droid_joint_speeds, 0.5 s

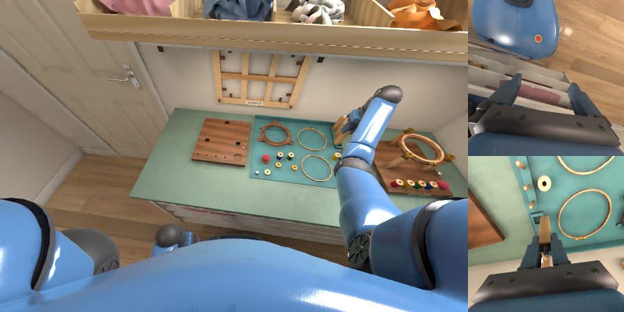R joints 34 50 65 4 -106 -24, 622 -558 953, 17 -3 -98, 15 99 0, 23. L joints -3 -46 136 0 -90 3, 161 211 737, 0 0 -100, 0 100 0, 94. Torso joints 612. Base. Camera 100 -1 1525, 55 0 -84, 0 -100 0

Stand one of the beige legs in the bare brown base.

[-0.35, -0.41, 0.80, -0.04, -0.14, 0.33, 0.87, -0.01, 0.00, 0.00, 0.00, 0.00, 0.01, 0.00, 0.000, 0.000, 0.000, 0.000]
